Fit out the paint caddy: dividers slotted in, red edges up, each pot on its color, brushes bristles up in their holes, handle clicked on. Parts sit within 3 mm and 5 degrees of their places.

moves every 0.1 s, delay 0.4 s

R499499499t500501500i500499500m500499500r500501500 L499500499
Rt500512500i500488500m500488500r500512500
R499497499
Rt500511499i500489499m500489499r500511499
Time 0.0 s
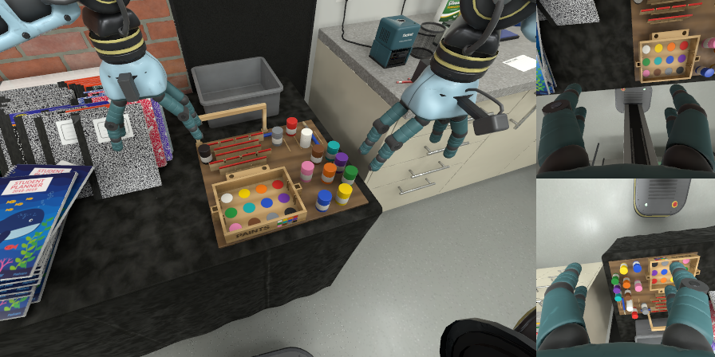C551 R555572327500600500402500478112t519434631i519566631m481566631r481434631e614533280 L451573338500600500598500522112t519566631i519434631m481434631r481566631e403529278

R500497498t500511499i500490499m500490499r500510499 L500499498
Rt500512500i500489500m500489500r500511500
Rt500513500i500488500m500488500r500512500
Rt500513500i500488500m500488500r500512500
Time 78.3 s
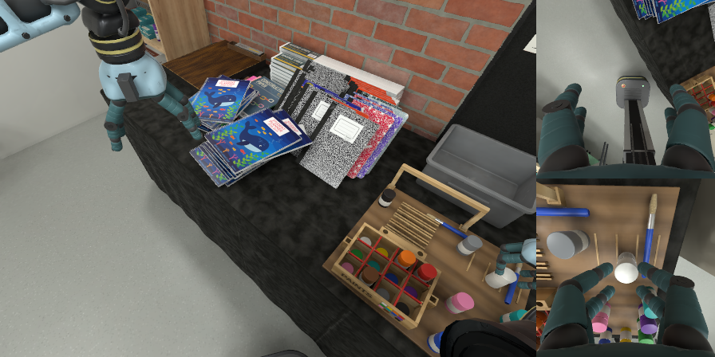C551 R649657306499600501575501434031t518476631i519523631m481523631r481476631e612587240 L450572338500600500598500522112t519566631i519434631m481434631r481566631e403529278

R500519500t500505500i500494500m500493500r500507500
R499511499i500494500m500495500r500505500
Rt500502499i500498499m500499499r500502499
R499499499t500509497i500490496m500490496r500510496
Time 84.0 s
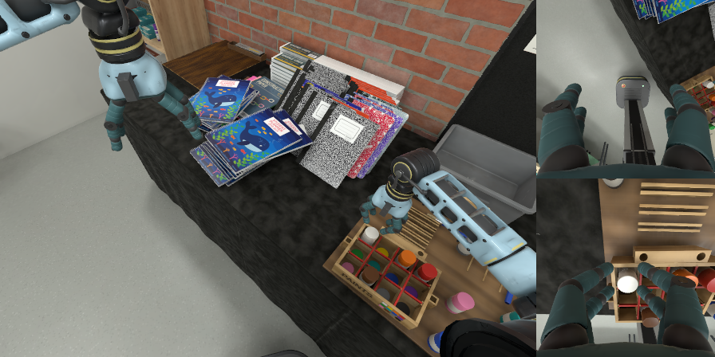C551 R577653344500600499575500434031t519477631i519524631m481524631r481476631e601597272 L450572338500600500598500522112t519566631i519434631m481434631r481566631e403529279

R529514542
R519513527
hold
R502501502
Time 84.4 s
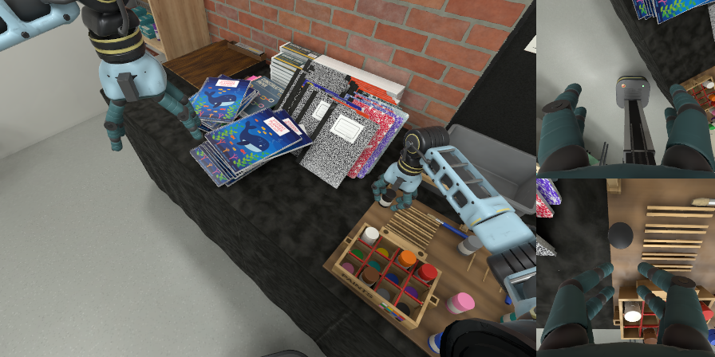C551 R589654362499600499575500434031t519477631i519524631m481524631r481476631e595593286 L451572338500600500598500522112t519566631i519434631m481434631r481566631e403529278

hold
hold
R499510498501500499500t500506500i500495501m500494500r500505501
R499520498i500489501m500489500r500511501
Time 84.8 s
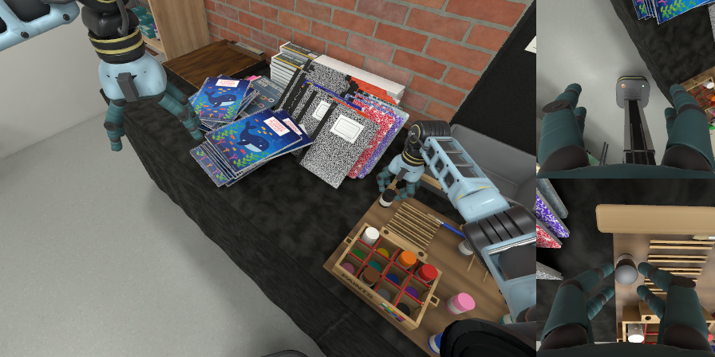C551 R594657369499600499575500434031t519477631i519524631m481524631r481476631e590590293 L451572337500600500598500522112t519566631i519434631m481434631r481566631e403529278

R499519498t500506500i500490500m500494500
R499510498t500506500m500494500r500506500
R499503498t500504499i500495498m500495498r500505498
R499499498t500508496i500485494m500485494r500514494
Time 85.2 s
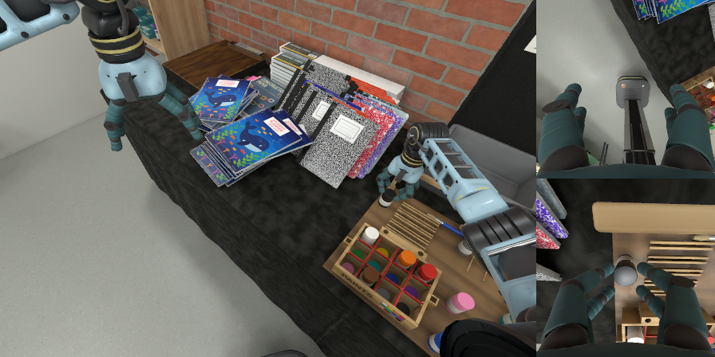C551 R595660369500600500575500434022t519481631i519519632m481519631r481480631e589591294 L451572338500600500598500522112t519566631i519434631m481434631r481566631e403529278

R499488497t500514493i500477489m500477489r500522489
R499475494t500515493i500475487m500476488r500523488e509501491
R498463482i500476488
R495459467t499513494m500478489
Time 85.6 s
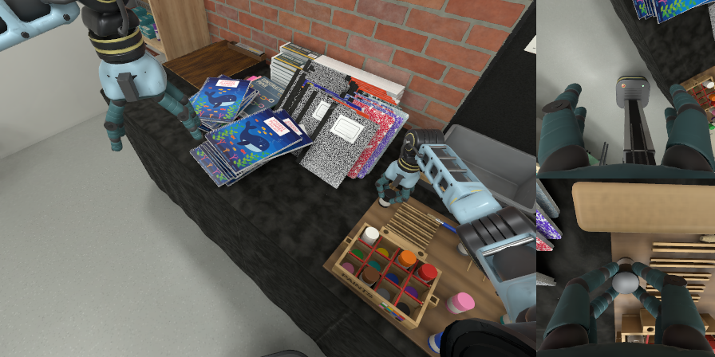C551 R594663369500600500575500434015t519484631i519515631m481515631r481485631e589592294 L451572338500600500598500522112t519566631i519434631m481434631r481566631e403529278

R493464454
R492472446e533498454
R491481441e529497452
R490486439e526495451
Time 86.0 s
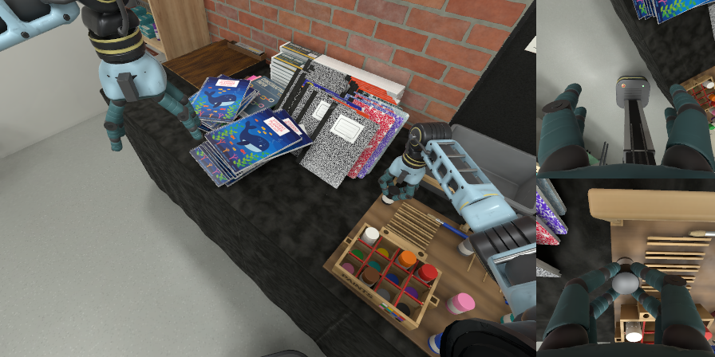C551 R594652364501600501575500434012t519486630i519514631m481514630r481486630e596592286 L451572337500600500598500522112t519566631i519434631m481434631r481566631e403529278

R490490438e521493451
R490492438e516494450
R491495438e509497448
R491497438e503500446
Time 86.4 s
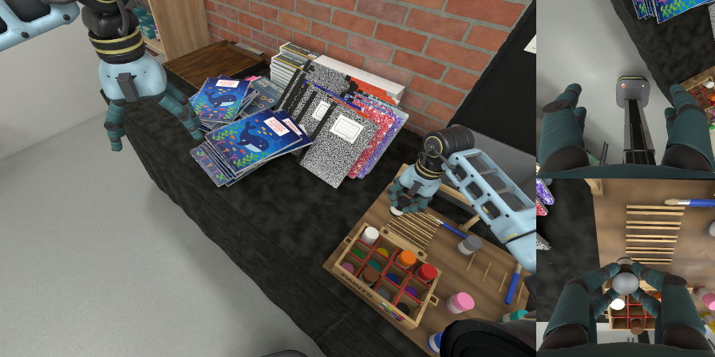C551 R591645345501600501575500434012t519486630i519514631m481514630r481486630e607591269 L450572338500600500598500522112t519566631i519434631m481434631r481566631e403529278

R491498438e498500444
R490499437e493499443
R491501437
R491505439
